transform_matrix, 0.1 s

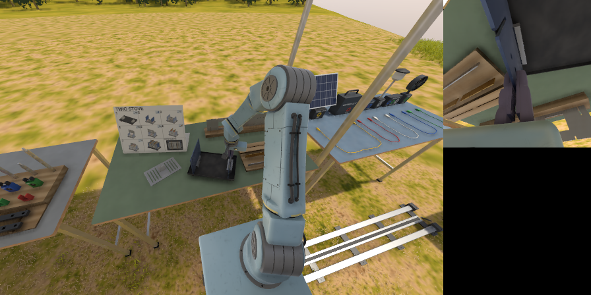R 513 -16 141, 0 0 -100, 40 91 0, 3. Base. Camera 18 164 743, 67 -18 -72, -26 -97 0
matrix: -0.915 0.404 0.001 0.513 0.404 0.915 0.003 -0.016 0.000 0.003 -1.000 0.141; gripper: 0.003
base: 0.000 0.000 0.000

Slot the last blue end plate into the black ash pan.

matrix: -0.915 0.404 0.001 0.513 0.404 0.915 0.004 -0.016 0.001 0.004 -1.000 0.142; gripper: 0.013
